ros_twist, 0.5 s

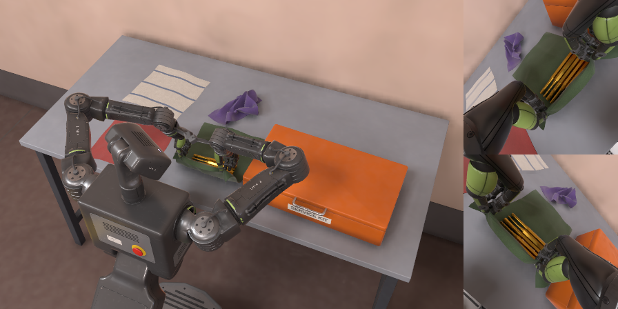R 435 -65 78, -24 -4 -97, 95 22 -24, 0, tips 16 48 121, 21 61 125, 4 60 124, -12 57 122, -28 59 109. L 443 102 78, -24 6 -97, -94 24 25, 0, tips 14 -38 124, 20 -50 125, 5 -50 126, -12 -47 122, -28 -49 110. Base. Camera -692 -670 1562, 60 30 -74, 42 -91 -2

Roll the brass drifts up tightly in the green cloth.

right_twist: {linear: {x: 0.000, y: 0.000, z: 0.000}, angular: {x: 0.00, y: 0.00, z: 0.00}}
right_gripper: {position: 0.000}
right_thumb: {thumb_x: 0.000, thumb_y: 0.000, thumb_z: 0.000}
right_index: {index_x: 0.000, index_y: 0.000, index_z: 0.000}
right_middle: {middle_x: 0.000, middle_y: 0.000, middle_z: 0.000}
right_ring: {ring_x: 0.000, ring_y: 0.000, ring_z: 0.000}
right_little: {little_x: 0.000, little_y: 0.000, little_z: 0.000}
left_twist: {linear: {x: 0.000, y: 0.000, z: 0.000}, angular: {x: 0.00, y: 0.00, z: 0.00}}
left_gripper: {position: 0.000}
left_thumb: {thumb_x: 0.000, thumb_y: 0.000, thumb_z: 0.000}
left_index: {index_x: 0.000, index_y: 0.000, index_z: 0.000}
left_middle: {middle_x: 0.000, middle_y: 0.000, middle_z: 0.000}
left_ring: {ring_x: 0.000, ring_y: 0.000, ring_z: 0.000}
left_little: {little_x: 0.000, little_y: 0.000, little_z: 0.000}
cmd_vel: {linear: {x: 0.000, y: 0.000}, angular: {z: 0.000}}
